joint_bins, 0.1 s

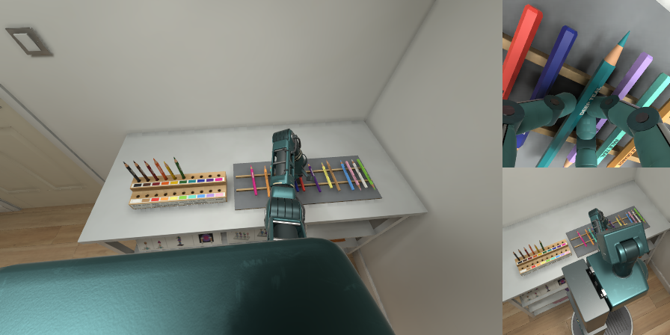R joints -79 47 53 -31 -93 -105, 224 527 34, -14 0 -99, -99 0 14, 8, tips 0 -19 151, 7 4 153, -8 4 153. Torso joints 569. Base. Head 85 52. Camera 37 75 717, 5 61 -79, 100 -9 0

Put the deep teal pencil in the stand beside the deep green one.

129 130 134 134 120 130 0 128 128 128 128 128 128 128 128 128 128 128 128 128 128 128
